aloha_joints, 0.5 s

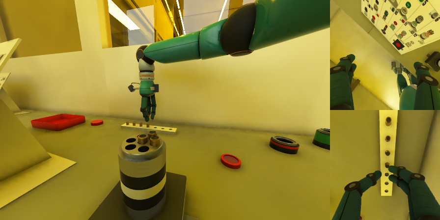R joints 100 39 -74 56 91 -89 73, 627 -154 62, -1 -1 -100, 81 -59 0, 15, tips 0 -16 146, 12 16 147, -12 15 147. L joints 115 105 -60 124 -65 100 -41, 362 329 308, 24 0 -97, 0 -100 0, 126, tips 0 75 145, 12 -74 147, -12 -74 147. Torso joints 448. Base. Camera 191 -38 191, 89 -39 -22, -40 -91 0
[2.004, 1.837, -1.039, 2.157, -1.131, 1.752, -0.707, 1.00, 0.000, 0.075, 0.145, 0.012, -0.074, 0.147, -0.012, -0.074, 0.147, 1.748, 0.689, -1.292, 0.969, 1.586, -1.549, 1.278, 0.12, 0.000, -0.016, 0.146, 0.012, 0.016, 0.147, -0.012, 0.015, 0.147, 0.448, 0.000, 0.000, 0.000]

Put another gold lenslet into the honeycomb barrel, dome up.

[2.006, 1.838, -1.038, 2.156, -1.130, 1.754, -0.707, 1.00, 0.000, 0.075, 0.145, 0.012, -0.074, 0.147, -0.012, -0.074, 0.147, 1.753, 0.679, -1.297, 0.945, 1.582, -1.544, 1.306, 0.11, 0.000, -0.016, 0.146, 0.012, 0.016, 0.146, -0.012, 0.015, 0.146, 0.447, 0.000, 0.000, 0.000]
